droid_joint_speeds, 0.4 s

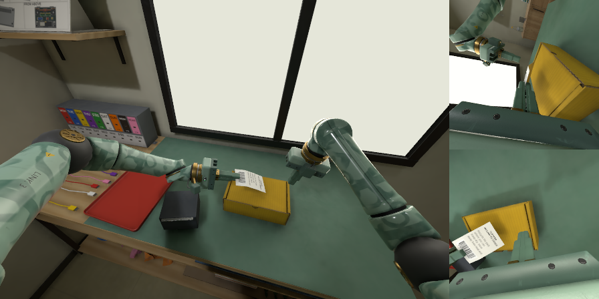R joints 64 12 -38 74 95 -129 85, 588 -107 148, 7 20 -98, -1 -98 -21, 0. L joints 92 35 -130 77 -120 -53 138, 563 80 142, 24 -96 -15, -3 14 -99, 0. Torso joints 314. Base. Head 14 38. Camera 159 21 582, 76 19 -62, 24 -97 0

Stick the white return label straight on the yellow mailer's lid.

[0.00, 0.00, 0.00, 0.01, 0.01, -0.01, 0.02, 1.00, -0.18, -0.56, -0.02, -1.13, -0.19, -1.07, 1.06, 1.00, -0.001, 0.000, 0.000, 0.000, 0.00, 0.00]
